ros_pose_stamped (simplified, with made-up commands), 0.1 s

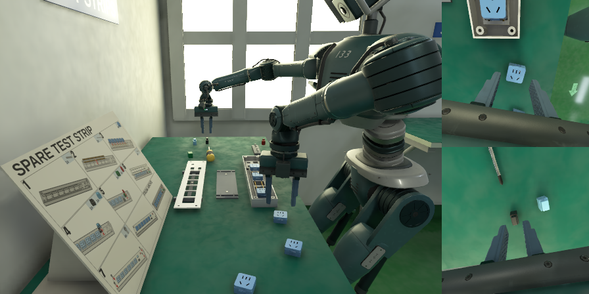R 525 -467 65, 0 1 -100, 100 4 0, 26. L 305 230 59, 0 0 -100, -98 22 0, 50. Base. Camera 456 887 402, 0 -96 -30, -100 0 0
right_pose: {position: {x: 0.5255, y: -0.4668, z: 0.0649}, orientation: {x: -0.695, y: -0.719, z: -0.001, w: 0.003}}
right_gripper: {position: 0.0257}
left_pose: {position: {x: 0.3050, y: 0.2296, z: 0.0586}, orientation: {x: -0.624, y: 0.781, z: 0.002, w: 0.001}}
left_gripper: {position: 0.0496}
base: {forward: 0.0000, left: 0.0000, turn_left: 0.000}

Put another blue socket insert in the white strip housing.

right_pose: {position: {x: 0.5253, y: -0.4667, z: 0.0652}, orientation: {x: -0.695, y: -0.719, z: -0.001, w: 0.003}}
left_pose: {position: {x: 0.3048, y: 0.2297, z: 0.0587}, orientation: {x: -0.624, y: 0.781, z: 0.001, w: 0.001}}
base: {forward: -0.0002, left: 0.0011, turn_left: -0.004}
